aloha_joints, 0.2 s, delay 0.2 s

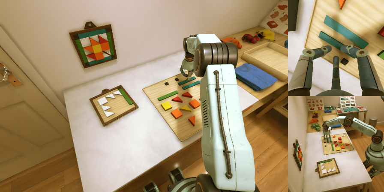R joints 31 50 58 -8 56 -118, 539 -394 60, 0 -23 -97, -2 97 -23, 28, tips 0 -22 146, 19 11 146, -19 11 146. Torso joints 221. Base. Camera 44 176 665, 58 -27 -77, -43 -90 0
[0.539, 0.874, 1.016, -0.136, 0.984, -2.053, 0.20, 0.000, -0.022, 0.146, 0.019, 0.011, 0.146, -0.019, 0.011, 0.146, 0.221, 0.000, 0.000, 0.000]

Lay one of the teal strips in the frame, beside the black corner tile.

[0.549, 0.894, 1.021, -0.140, 0.942, -2.090, 0.20, 0.000, -0.022, 0.146, 0.019, 0.011, 0.146, -0.019, 0.011, 0.146, 0.221, 0.000, 0.000, 0.000]
